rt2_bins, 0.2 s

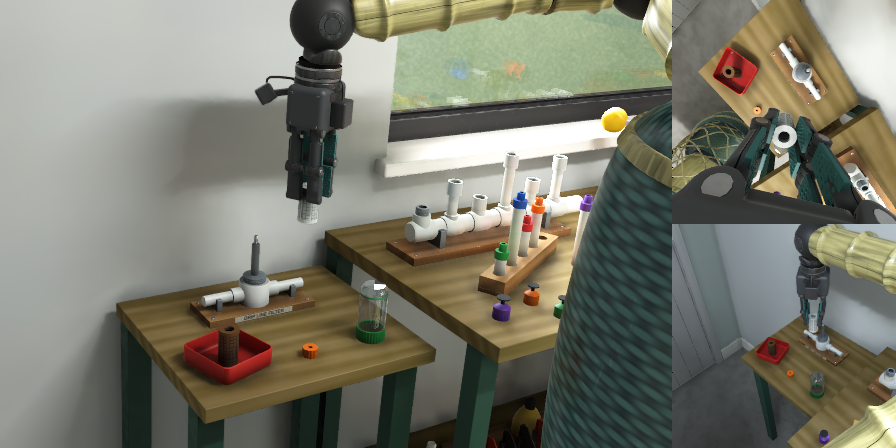R 689 -16 226, 1 1 -100, 47 -88 0, 25. Camera -259 755 646, 70 -61 -36, -63 -77 7

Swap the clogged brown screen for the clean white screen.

0 153 135 134 128 128 128 210
